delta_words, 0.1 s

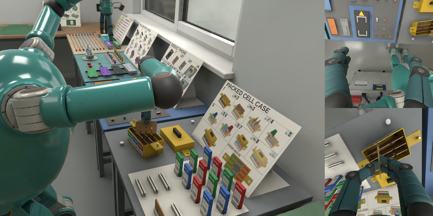R -38 553 938, -1 100 4, -10 -4 99, 0, tips 0 -6 145, 12 8 147, -12 9 146. L -239 291 1266, 0 100 0, 38 0 -92, 126, tips 0 75 145, 12 -74 147, -12 -74 147. Base. Camera 696, 2 46 89, 100 -5 0

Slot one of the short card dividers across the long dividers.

R left 10 down 1 away 28 tipaway 1 ccw 9t500515493i500486494m500487494 L right 0 B500500500
